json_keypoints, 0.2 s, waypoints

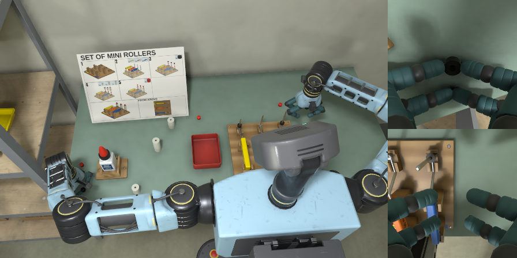R 468 -221 987, 0 0 -100, 0 -100 0, 28, tips 19 -22 109, 19 22 109, -19 22 109, -19 -22 109. L 295 642 832, 0 0 -100, -86 50 0, 14, tips 19 15 108, 19 -15 108, -19 -6 108, -19 7 108. Base. Camera -213 211 1992, 54 -2 -84, -7 -100 -2
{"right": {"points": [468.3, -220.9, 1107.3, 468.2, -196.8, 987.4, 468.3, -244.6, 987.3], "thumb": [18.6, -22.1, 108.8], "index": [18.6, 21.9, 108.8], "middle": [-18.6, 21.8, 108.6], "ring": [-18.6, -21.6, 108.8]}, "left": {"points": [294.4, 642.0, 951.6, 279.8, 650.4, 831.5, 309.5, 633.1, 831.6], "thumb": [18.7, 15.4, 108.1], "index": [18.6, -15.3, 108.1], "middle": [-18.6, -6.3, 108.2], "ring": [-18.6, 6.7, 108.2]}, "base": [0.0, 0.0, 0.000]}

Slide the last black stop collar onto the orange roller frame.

{"right": {"points": [468.5, -219.4, 1107.3, 468.5, -195.9, 987.2, 468.7, -244.1, 987.5], "thumb": [18.6, -22.5, 108.8], "index": [18.6, 22.1, 108.8], "middle": [-18.6, 21.6, 108.4], "ring": [-18.6, -21.4, 108.6]}, "left": {"points": [294.8, 643.0, 997.9, 286.3, 647.5, 877.9, 303.5, 637.4, 878.0], "thumb": [18.7, 13.5, 107.6], "index": [18.6, -12.0, 106.7], "middle": [-18.6, -3.8, 106.2], "ring": [-18.6, 4.7, 106.1]}, "base": [-0.5, -0.3, 0.000]}
